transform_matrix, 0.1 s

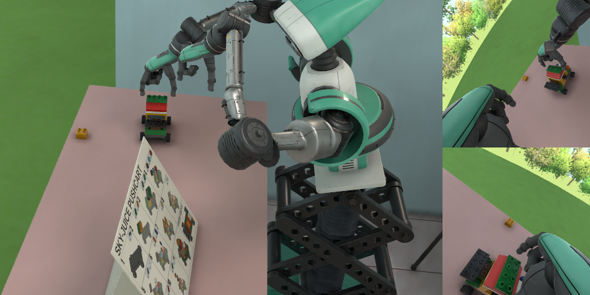R 558 -165 147, -4 11 -99, 99 10 -3, 52, tips 16 1 125, 15 93 126, 6 43 72, -10 40 63, -22 40 57. L 435 61 325, -1 0 -100, -90 43 1, 53, tips 15 0 125, 15 -93 126, 6 -44 74, -10 -40 66, -22 -39 59. Base. Camera 349 1708 1251, 0 -82 -57, -100 -6 8
right matrix: -0.093 0.995 -0.043 0.558 0.989 0.097 0.114 -0.165 0.118 -0.032 -0.993 0.147; gripper: 0.052; thumb: 0.016 0.001 0.125; index: 0.015 0.093 0.126; middle: 0.006 0.043 0.072; ring: -0.010 0.040 0.063; little: -0.022 0.040 0.057
left matrix: -0.429 -0.903 -0.009 0.435 -0.903 0.429 0.005 0.061 0.000 0.010 -1.000 0.325; gripper: 0.053; thumb: 0.015 0.000 0.125; index: 0.015 -0.093 0.126; middle: 0.006 -0.044 0.074; ring: -0.010 -0.040 0.066; little: -0.022 -0.039 0.059
base: 0.000 0.000 0.000

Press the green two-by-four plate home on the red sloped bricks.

right matrix: -0.092 0.981 -0.170 0.532 0.995 0.098 0.032 -0.167 0.048 -0.166 -0.985 0.155; gripper: 0.053; thumb: 0.015 0.000 0.124; index: 0.015 0.094 0.126; middle: 0.006 0.043 0.074; ring: -0.010 0.040 0.065; little: -0.021 0.039 0.059
left matrix: -0.429 -0.903 -0.010 0.435 -0.903 0.429 0.004 0.061 0.000 0.011 -1.000 0.325; gripper: 0.054; middle: 0.006 -0.043 0.074; ring: -0.010 -0.040 0.065; little: -0.021 -0.039 0.059
